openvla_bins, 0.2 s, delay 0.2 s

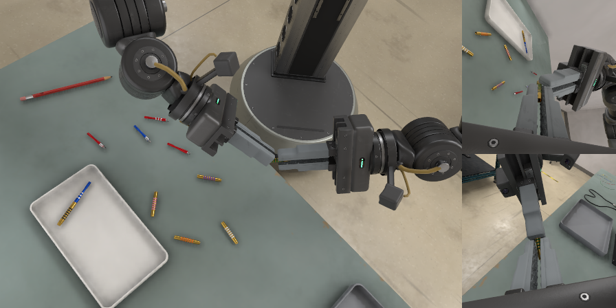R 51 0 553, 79 54 28, -7 54 -84, 6. L 84 8 556, -99 7 12, -13 -84 -52, 6. Camera 636, 11 -42 -90

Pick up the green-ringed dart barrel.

128 128 128 128 128 128 37 128 128 128 128 128 128 0
